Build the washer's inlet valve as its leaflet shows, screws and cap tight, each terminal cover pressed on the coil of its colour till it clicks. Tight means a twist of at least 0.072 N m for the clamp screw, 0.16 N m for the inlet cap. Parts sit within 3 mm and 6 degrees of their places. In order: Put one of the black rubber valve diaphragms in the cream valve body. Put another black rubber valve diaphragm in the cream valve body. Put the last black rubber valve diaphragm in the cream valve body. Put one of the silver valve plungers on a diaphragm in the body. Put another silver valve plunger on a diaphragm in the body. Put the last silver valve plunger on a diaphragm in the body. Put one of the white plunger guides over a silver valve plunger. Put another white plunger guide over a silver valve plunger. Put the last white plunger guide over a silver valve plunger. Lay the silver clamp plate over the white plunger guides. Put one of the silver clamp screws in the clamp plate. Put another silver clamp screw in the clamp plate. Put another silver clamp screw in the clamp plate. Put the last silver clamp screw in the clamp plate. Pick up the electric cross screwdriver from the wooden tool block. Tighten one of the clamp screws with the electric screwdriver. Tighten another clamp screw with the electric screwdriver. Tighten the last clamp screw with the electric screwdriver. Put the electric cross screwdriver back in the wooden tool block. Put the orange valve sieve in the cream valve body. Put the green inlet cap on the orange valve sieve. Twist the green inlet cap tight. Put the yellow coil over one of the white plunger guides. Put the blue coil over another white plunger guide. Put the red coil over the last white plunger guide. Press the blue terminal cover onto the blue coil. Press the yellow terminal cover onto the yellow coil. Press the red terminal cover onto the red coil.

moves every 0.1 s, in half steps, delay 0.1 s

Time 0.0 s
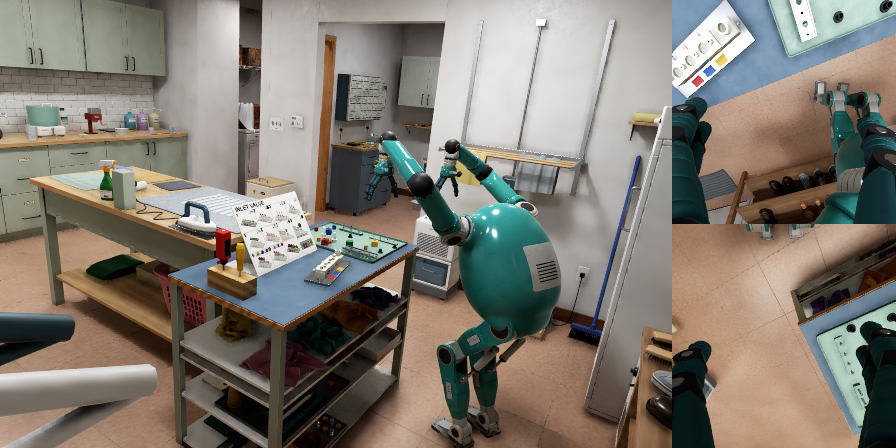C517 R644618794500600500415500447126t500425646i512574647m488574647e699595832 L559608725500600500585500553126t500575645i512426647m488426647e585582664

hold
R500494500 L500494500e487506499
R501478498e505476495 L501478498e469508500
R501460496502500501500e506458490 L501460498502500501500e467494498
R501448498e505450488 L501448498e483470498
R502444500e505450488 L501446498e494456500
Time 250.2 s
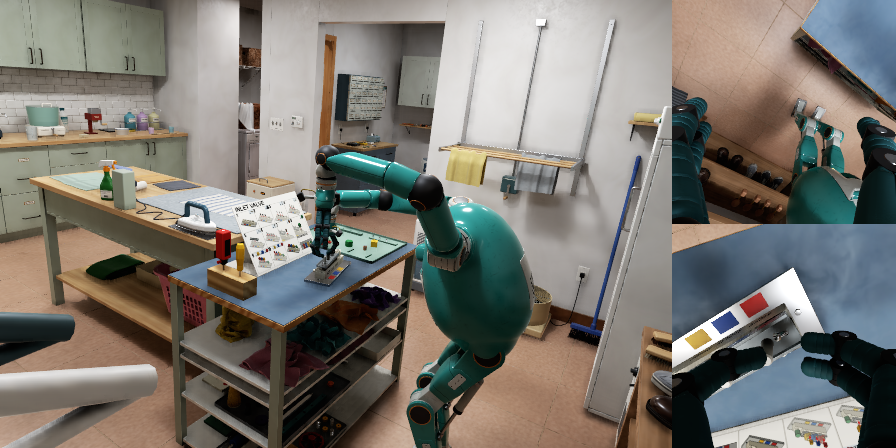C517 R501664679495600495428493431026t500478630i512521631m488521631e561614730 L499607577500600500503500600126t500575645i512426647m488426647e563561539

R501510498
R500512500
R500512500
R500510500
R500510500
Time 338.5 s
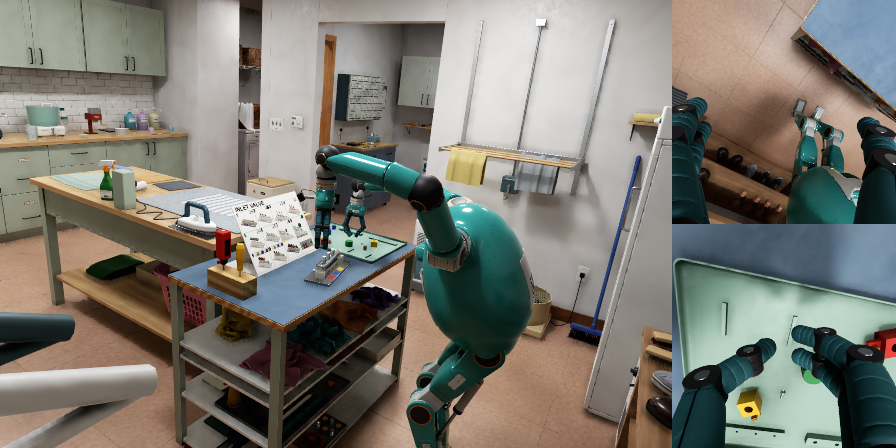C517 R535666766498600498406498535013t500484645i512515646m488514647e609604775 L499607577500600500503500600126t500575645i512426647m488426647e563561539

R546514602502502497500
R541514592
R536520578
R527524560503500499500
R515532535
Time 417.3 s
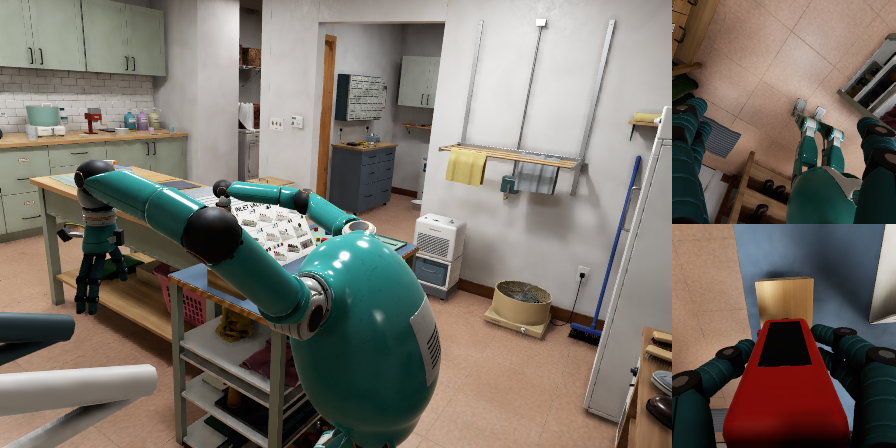C517 R406654651500600500556500583045t500467645i512530646m488531647e481602654 L390607467500600500503500600126t500575645i512426647m488426647e454561429

Rt500504500i500501500m500500499
Rt500504500m500501500
Rt500499500i500499500m500499500
Rt500508498i500491498m500491498
Rt500518494i500484496m500483496
Rt500525491i500479494m500479494
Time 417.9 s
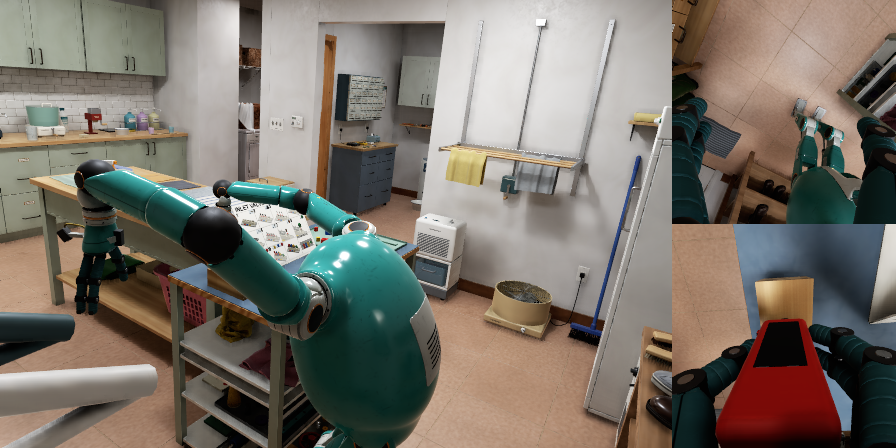C517 R406654651500600500556500583039t500472645i512528647m488528647e481602654 L390607467500600500503500600126t500575645i512426647m488426647e454561429

Rt500524491i500481494
Rt500525490i500480494m500480494
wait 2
E493499
E472498
E442495
E408493
E380491
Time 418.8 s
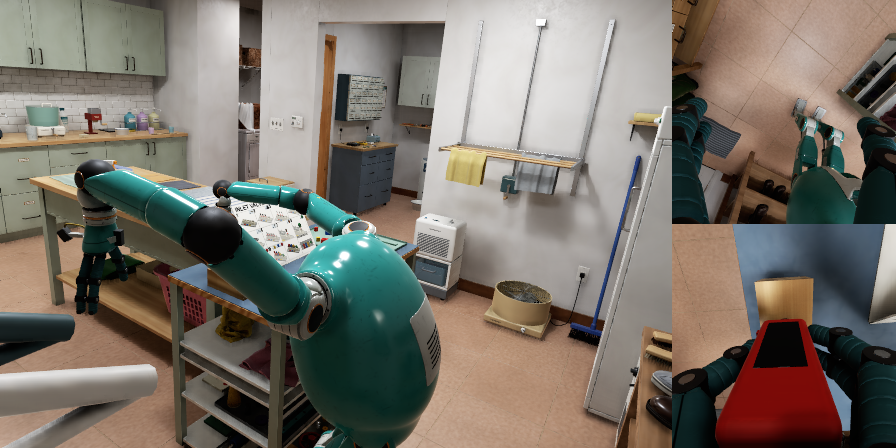C517 R406655651500600500556500583036t500474645i512527646m488527646e481602654 L390607467500600500503500600126t500575645i512426647m488426647e454561429

E361490
E354489
E359489
E377490
E405493
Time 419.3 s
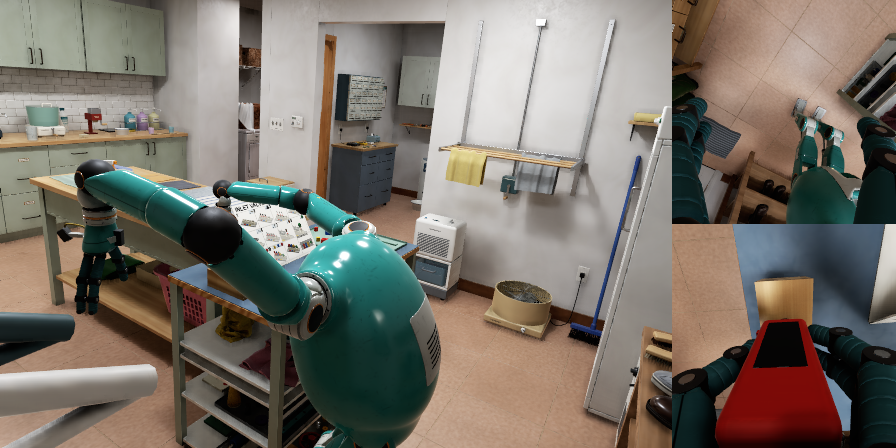C517 R406655651500600500556500583036t500474645i512527646m488527646e481602654 L390607467500600500503500600126t500575645i512426647m488426647e454561429

E440496
hold
hold
hold
hold
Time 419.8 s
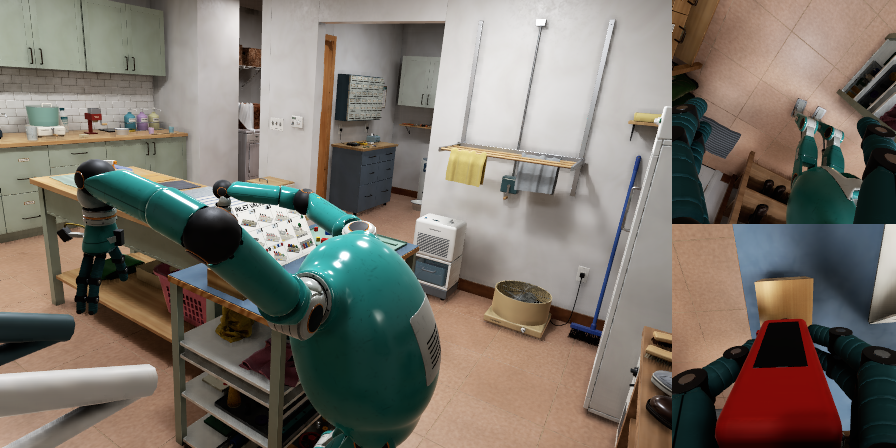C517 R406655651500600500556500583036t500474645i512527646m488527646e481602654 L390607467500600500503500600126t500575645i512426647m488426647e454561429

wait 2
R500468500
R500436500
R501404498
R509392499
R541400512
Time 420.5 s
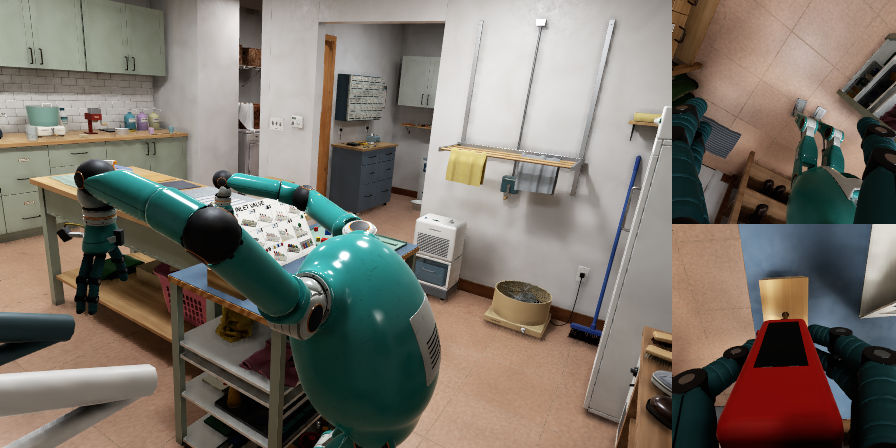C517 R406643651500600500556500583036t500474645i512527646m488527646e480598652 L390607467500600500503500600126t500575645i512426647m488426647e454561429

R577428524e565462532
R605462533
R620486535
R623498536
R623500536
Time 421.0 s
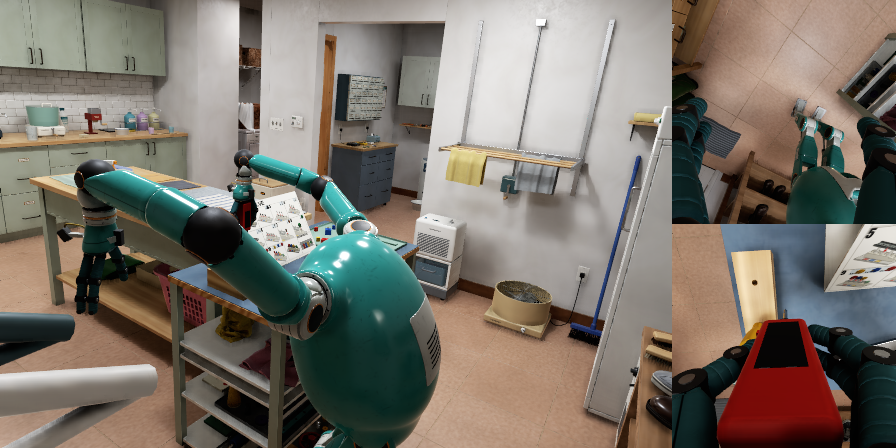C517 R427627658499600501556500583036t500474645i512527646m488527646e499590661 L391607467500600500503500600126t500575645i512426647m488426647e454561429

R623500536
R625500537
R623498536
R623498536
R622498535
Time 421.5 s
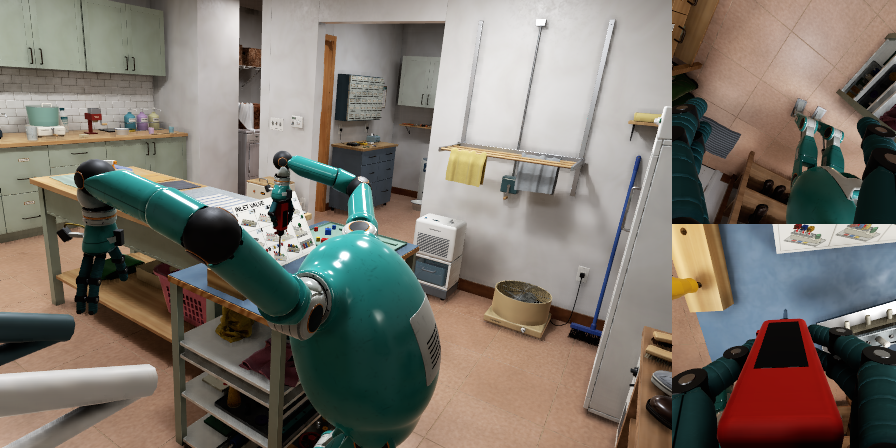C517 R460627668499600501556500583036t500474645i512527646m488527646e533590666 L390607467500600500503500600126t500575645i512426647m488426647e454561429

R618498534
R608500532
R596502529e580500467
R577512522
R556524516
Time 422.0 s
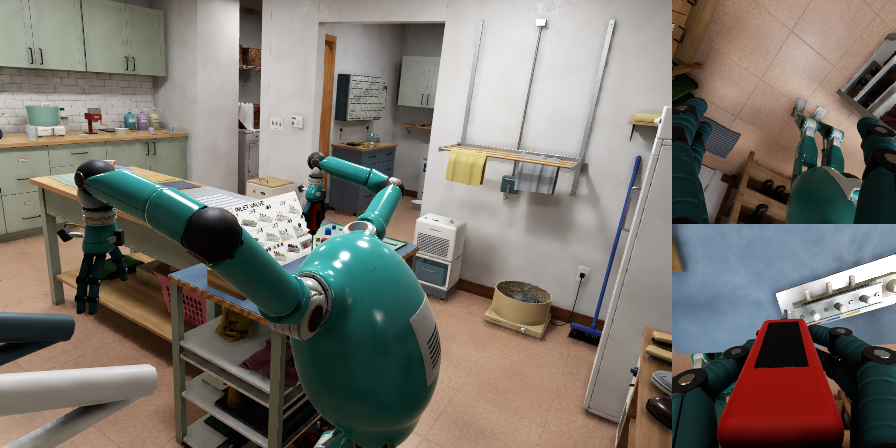C517 R490627677500600501556500583036t500474645i512527646m488527646e560588658 L391607467500600500503500600126t500575645i512426647m488426647e454561429

R530534510
R511534504
R502520501
hold
hold
